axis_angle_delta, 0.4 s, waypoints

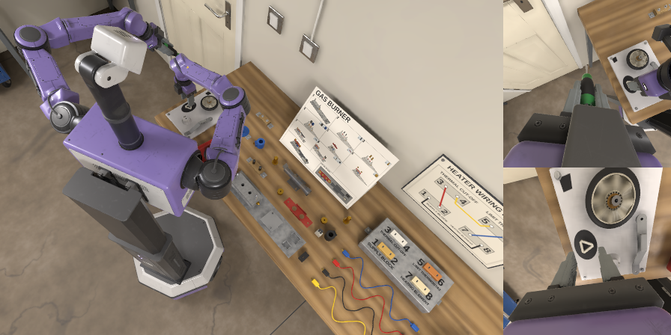R 493 110 68, 0 0 -100, -44 -90 0, 42. L 602 239 211, 40 -42 -82, -85 -50 -16, 25. Base. Camera -275 -451 1250, 44 13 -89, 40 -92 7

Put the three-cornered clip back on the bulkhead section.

right position: 0.1 0.0 -2.5
left position: 0.0 0.0 0.0; gripper: 0.9
base: 0.0 0.0 0.0
